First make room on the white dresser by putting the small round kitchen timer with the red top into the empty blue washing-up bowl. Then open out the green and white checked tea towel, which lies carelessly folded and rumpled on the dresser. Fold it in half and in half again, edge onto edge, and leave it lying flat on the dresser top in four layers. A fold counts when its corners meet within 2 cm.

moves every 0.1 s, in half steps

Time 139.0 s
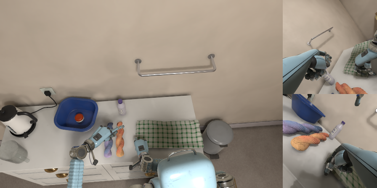C559 R487848354500600500476500597013t517563627i516614627m507571581r491563572l479561562e571816312 L450797357517597519437525427000t534381586i532333627m506437569r491442563l479442557e419777251

R500502500
R501502504
R500500508
R501500513
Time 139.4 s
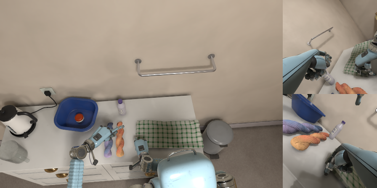C559 R487848354500600500476500597013t517563627i516614627m507571581r491563572l479561562e571815313 L450797357517597519437525427000t534381586i532333627m506437569r491442563l479442557e419777251

R501500513
R502500511
R500500510
hold
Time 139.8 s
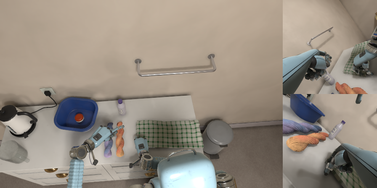C559 R487848357500600500476500597013t517563627i516614627m507571581r491563572l479561562e571815314 L450797357517597519437525427000t534381586i532333627m506437569r491442563l479442557e419777251

hold
hold
R502494502
R501488504i501500501
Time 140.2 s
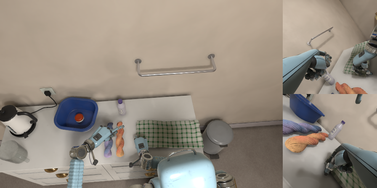C559 R487847358500600500476500597013t517563627i516614627m507571581r491563572l479561562e571815314 L450797357517597519437525427000t534381586i532333627m506437569r491442563l479442557e419777251

R501490513
R502496519i500499500
R502504517i500500499
R502508509
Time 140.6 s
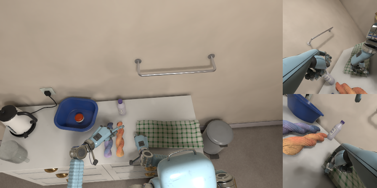C559 R487847361501600500476500597012t517563627i517613627m507571581r491563572l479561562e571814315 L450797358517597519437525427000t534381586i532333627m506437569r491442563l479442557e419777251

R502506502
hold
R500500500
hold
Rt499500500i500499500
R500502500t499502500i500497500m500498498r500500498l501500499
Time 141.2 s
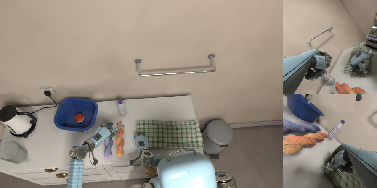C559 R487848361500600500476500597013t517563627i517614627m507571581r491563572l479561562e571814315 L450797357517597519437525427000t534381586i532333627m506437569r491442563l479442557e419777251

R500504500t499503500i500496500m500499496r500499496l501500496
R502506498
R502506498m500499496r500500496l501500497
Rt499504499i500496500m500499496r500500496l500500497
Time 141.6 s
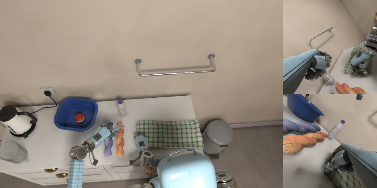C559 R487849361500600500476500597009t517565627i517610627m507570579r491562567l480561558e571814315 L450797357517597519437525427000t534381586i532333627m506437569r491442563l479442557e419777251

R502506500i500497500r499501497l500500498
R500508500m501498497r499501499l501500500
Rm501498498r499501501l501500502
Ri500499501m501498499r500501502l501500503
R502506498m500498500
Rm500499501r500500502l501500502
